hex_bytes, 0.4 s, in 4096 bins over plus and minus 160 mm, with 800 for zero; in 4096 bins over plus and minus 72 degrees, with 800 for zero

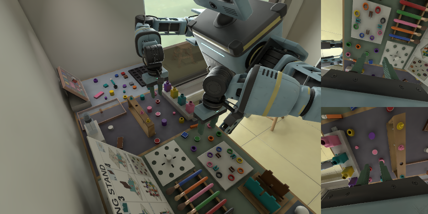R -36 522 652, 1 100 1, -86 1 -51, 29. L 156 493 408, 0 100 0, -85 0 -52, 48. Base. Camera 666, -2 68 73, 100 3 0

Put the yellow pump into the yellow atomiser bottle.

B1ABA984B800800800BCF800800800800800800900800800800
